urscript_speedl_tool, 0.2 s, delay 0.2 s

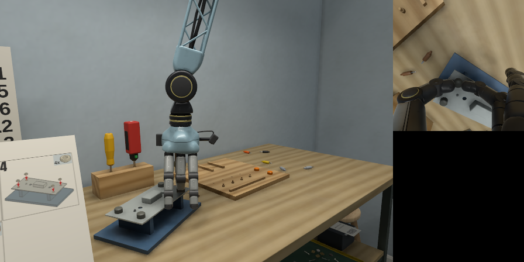R -50 286 747, -3 100 -1, 8 0 -100, 12, tips 0 -19 157, 30 108 169, 0 16 159, -30 108 169. Camera 349, 0 17 99, 100 2 0

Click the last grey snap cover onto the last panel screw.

speedl(in_tool([0.003, -0.001, -0.039, 0.00, 0.00, 0.00]), a=5)
rq_move(255)
set_thumb([0.000, 0.000, 0.000])
set_index([0.000, 0.000, 0.000])
set_middle([0.000, 0.000, 0.000])
set_ring([0.000, 0.000, 0.000])
